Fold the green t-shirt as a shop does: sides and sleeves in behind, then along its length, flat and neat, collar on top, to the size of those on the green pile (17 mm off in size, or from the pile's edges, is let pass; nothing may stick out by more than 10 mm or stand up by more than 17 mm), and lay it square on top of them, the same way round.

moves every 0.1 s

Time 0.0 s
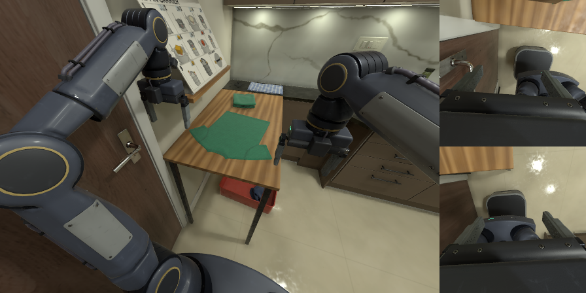C542 R556577313500600500595500470110e581537242 L463564348500600500595500470110e437538281 E518542

R500499499 L500499499
E491502
R500500499 E468507
E436514
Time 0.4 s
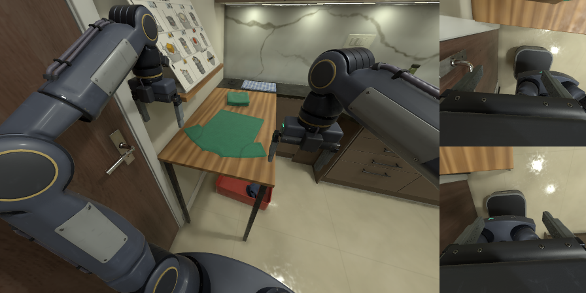C543 R549577317500600500597500477110e579536247 L454564345500600500597500477110e434538277 E513542

E402521
E376526
E362529
E360529
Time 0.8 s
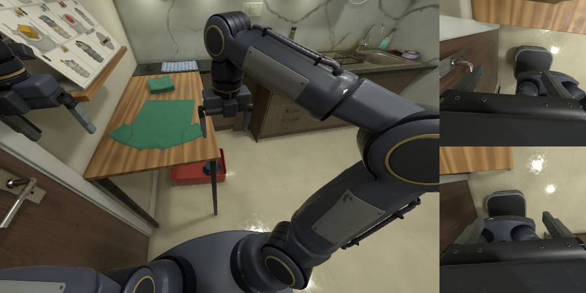C549 R498575330500600500596500529110e559534285 L402561306500600500596500529110e418535237 E483549

E373527
E396522
E431515
hold
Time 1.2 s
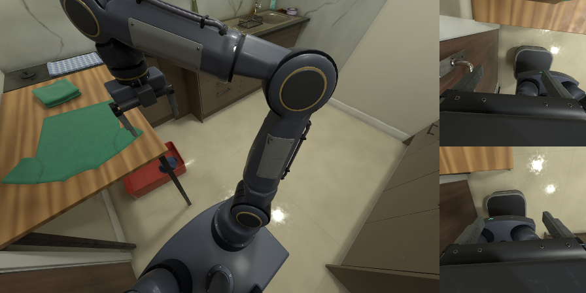C554 R456573321500600500575500566110e531532305 L379560259500600500575500566110e422534203 E459554

hold
hold
hold
hold
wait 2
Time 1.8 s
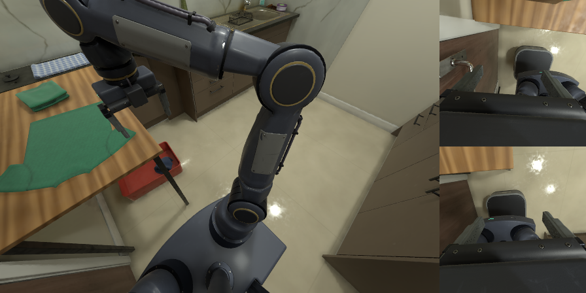C555 R454573319500600500573500568110e528532306 L378559256500600500573500568110e423534201 E457554

B501498500
B503493500
B507486500
B511479500
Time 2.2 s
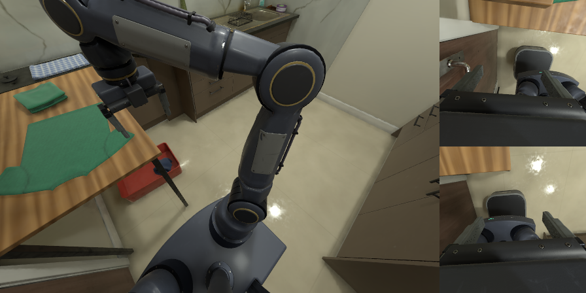C555 R454573320500600500573500568110e528532305 L378559256500600500573500568110e423534200 E457554

B514473500
B517466500
B519461499
B522456499
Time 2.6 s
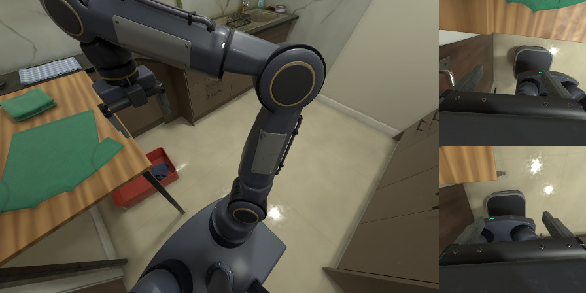C555 R454573320500600500573500568110e527532304 L378559256500600500573500568110e422534199 E457554

B524451500
B527445500
B529442499
B530440499
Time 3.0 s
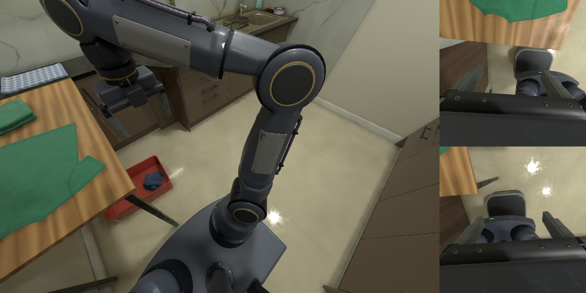C555 R454573320500600500573500568110e527532303 L378559256500600500573500568110e422534197 E457554

B531438500
B531437500
B531436499
B532435499
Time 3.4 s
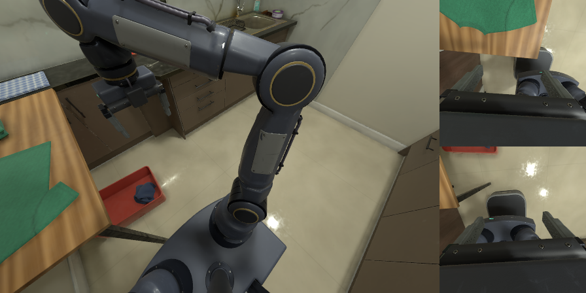C555 R454573319500600500573500568110e527532302 L378559256500600500573500568110e422534197 E457554

B531438500
B530440500
B529442499
B527445499
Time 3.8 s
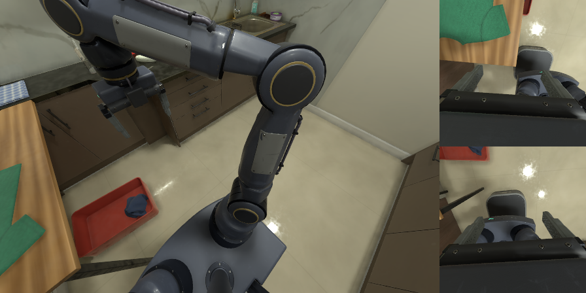C555 R454573319500600500573500568110e527532303 L378559256500600500573500568110e422534198 E457554

B526448500
B523455500
B521459500
B518464500
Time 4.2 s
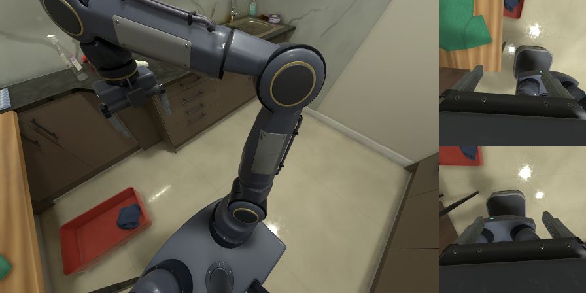C555 R454573319500600500573500568110e528532304 L378559255500600500573500568110e422533198 E457554

B515469500
B511476499
B508483499
B505491500
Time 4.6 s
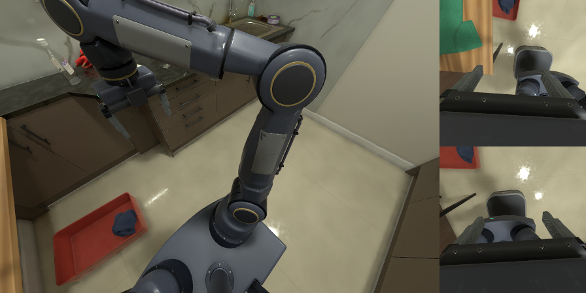C555 R454573319500600500573500568110e528532305 L378559255500600500573500568110e423533200 E457554

B502496501
B503497505
B506494512
B510490519
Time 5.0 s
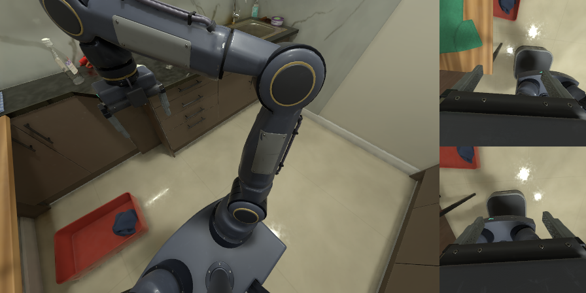C555 R454573320500600500573500568110e529532305 L378559256500600500573500568110e423533201 E457554

B513487526
B516483533
B520480539
B525476547
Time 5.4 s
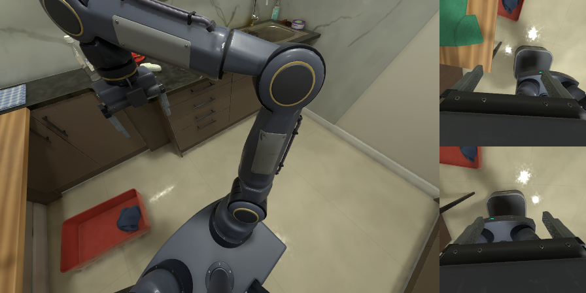C555 R454573320500600500573500568110e529532304 L378559256500600500573500568110e422534201 E457554

B528473552
B531470559
B533468563
B536466568
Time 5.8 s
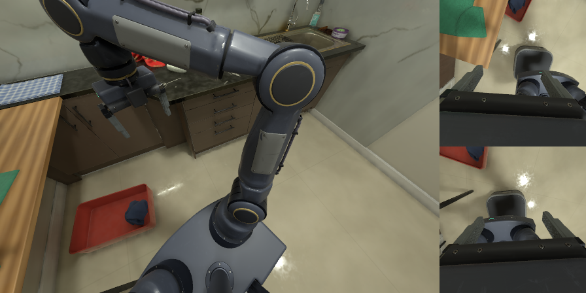C555 R454573320500600500573500568110e530532303 L378559256500600500573500568110e422534200 E457554

B538464572
B540462576
B542461578
B544459582
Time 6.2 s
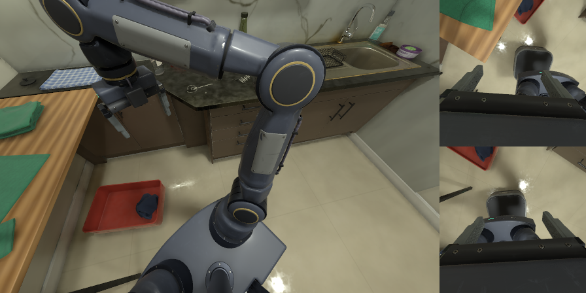C555 R454573319500600500573500568110e530532302 L378559256500600500573500568110e422534200 E457554

B544460581
B545459583
B544459582
B545458585
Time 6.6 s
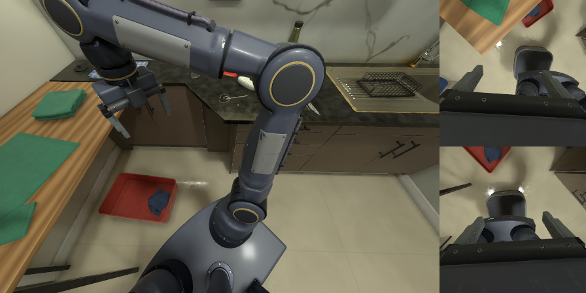C555 R454573320500600500573500568110e530532302 L378559256500600500573500568110e422534200 E457554

B545458584
B543460580
B543460580
B540463575
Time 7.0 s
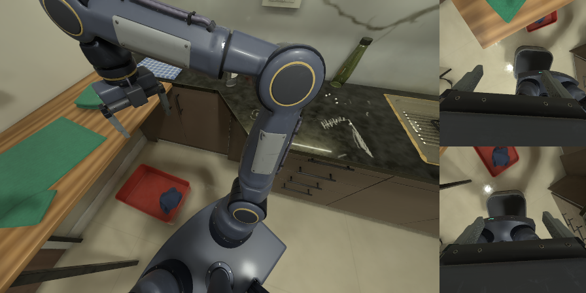C555 R454573319500600500573500568110e530532302 L378559256500600500573500568110e422533200 E457554

B539464573
B537465569
B534467565
B531470559
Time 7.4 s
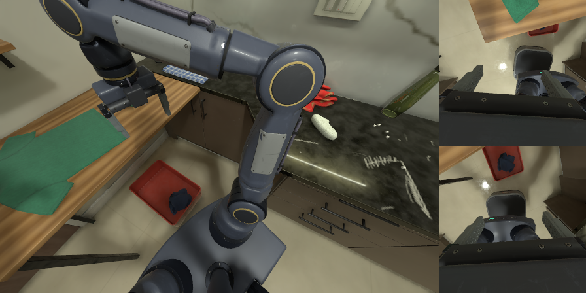C555 R454573319500600500573500568110e530532303 L378559255500600500573500568110e422533200 E457554

B529472554
B525475548
B521479541
B518482535
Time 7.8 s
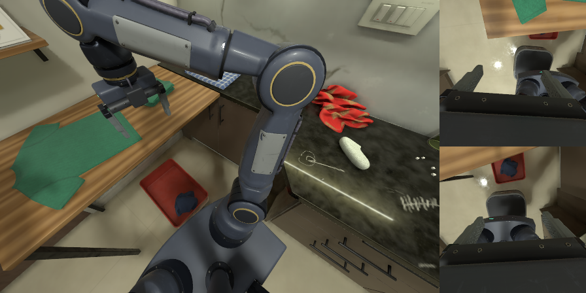C555 R454573319500600500573500568110e529532304 L378559255500600500573500568110e423533200 E457554

B514486527
B510489521
B506493513
B503497506
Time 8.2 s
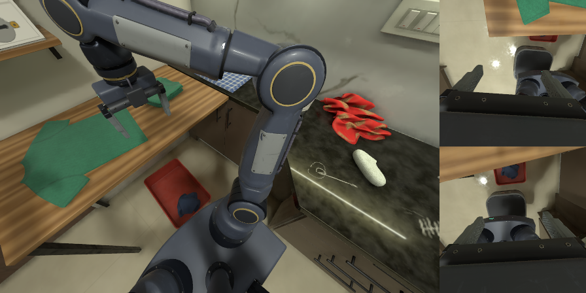C555 R454573319500600500573500568110e529532305 L378559255500600500573500568110e423533200 E457554

hold
hold
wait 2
E506498
E527493
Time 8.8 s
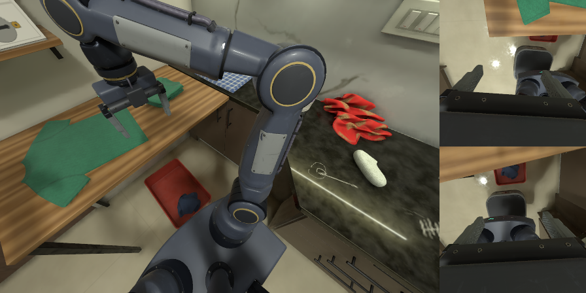C555 R454573320500600500573500568110e529532306 L378559256500600500573500568110e423534201 E457554

E558486
E589479
E608474
E607475
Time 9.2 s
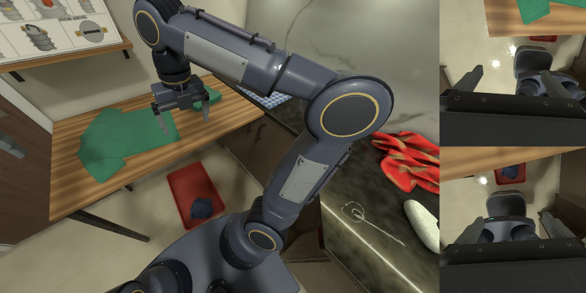C550 R485574329500600500591500541110e551534292 L392561293500600500591500541110e418535226 E476550

E586479
E553487
hold
hold
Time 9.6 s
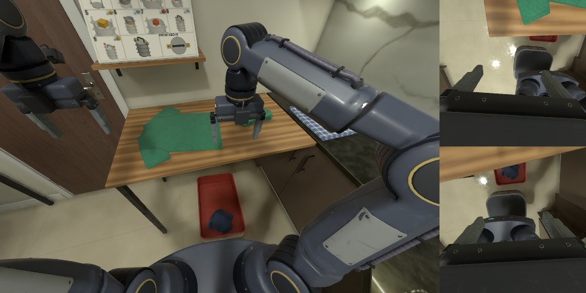C546 R514576329500600500599500513110e567535274 L416562321500600500599500513110e421537250 E493546

hold
hold
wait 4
Re501497500 Le500496498
hold
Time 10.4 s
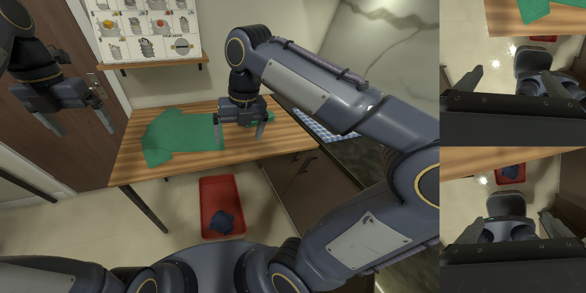C546 R515576329500600500599500512110e568535274 L417563322500600500599500512110e421537251 E493546

Re501491498 L501500499e499491496
R500501499e501488498 Le499488495
Re502486498 Le500486494
Re502487499 Le500486494
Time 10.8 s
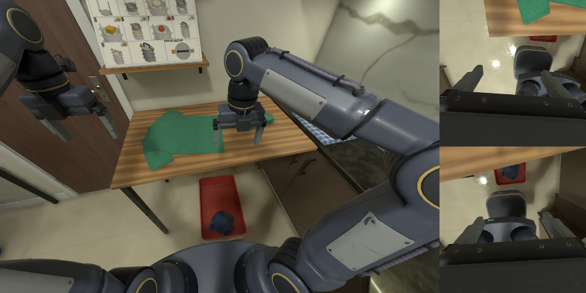C546 R515581329500600500599500512110e569535273 L417568322500600500599500512110e421537249 E493546

Re502485499 Le499484494
Re502483498 L500500499e499482494
Re502481498 Le500481494
Re502480499 Le500480494
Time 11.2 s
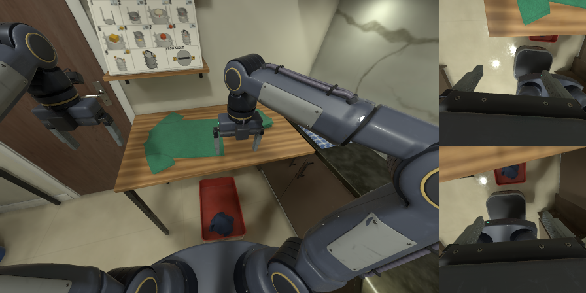C546 R515588329500600500599500512110e569535273 L417575322500600500599500512110e421537246 E493546

Re501480500 Le500480495
R501500499e501480500 Le500480496
Re500480501 Le500479496
Re500480501 Le500479497
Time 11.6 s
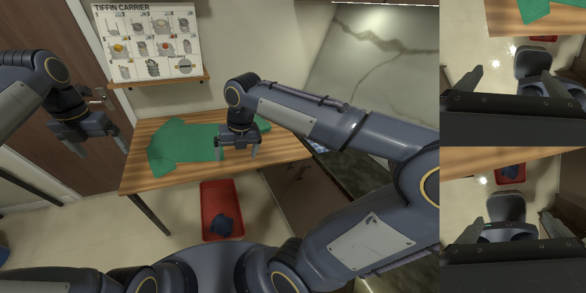C546 R515597329500600500599500512110e570535273 L417584322500600500599500512110e420536244 E493546

Re500480501 Le500479497
Re499480502 Le500480498
Re499480503 Le500480499
Re499480503 Le500480499
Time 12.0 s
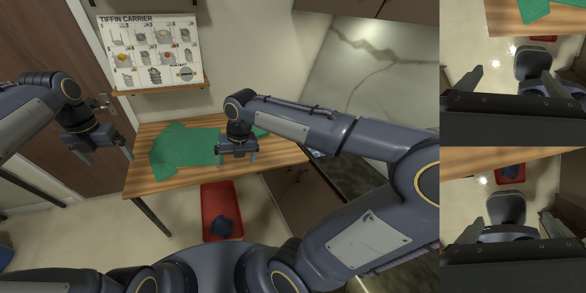C546 R515607329500600500599500512110e569536274 L417593322500600500599500512110e421537244 E493546

Re498480503 Le500480500
Re498480504 Le500480500
Re498480505 Le500479501
R501499499e498480505 L501499499e499480502
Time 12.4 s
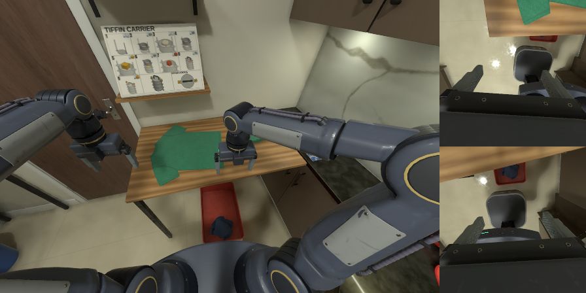C546 R515616329500600500599500512110e569536275 L417602322500600500599500512110e421536244 E493546

Re498483504 Le499483502
Re498487504 Le500487501
Re498490503 Le500490501
R500498499 L501498499
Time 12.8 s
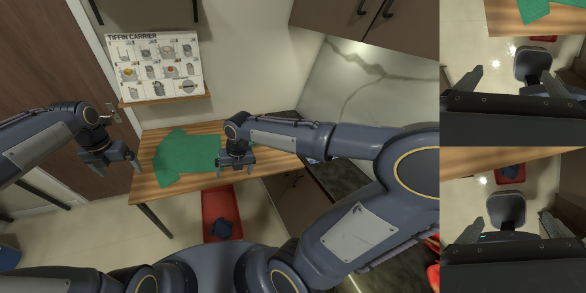C546 R516622329500600500599500512110e568536277 L417609322500600500599500512110e420537245 E493546

Re499494502 Le500494501
L500498499
hold
hold
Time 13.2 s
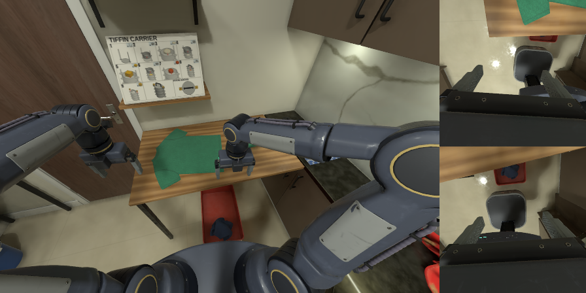C546 R515623329500600500599500512110e567536277 L417610322500600500599500512110e420537245 E493546

hold
R499502504501500500497 L502503502501499500497
R497506509503500500492 L504508505503497501492
R496509513504501500500 L504512508503496502500
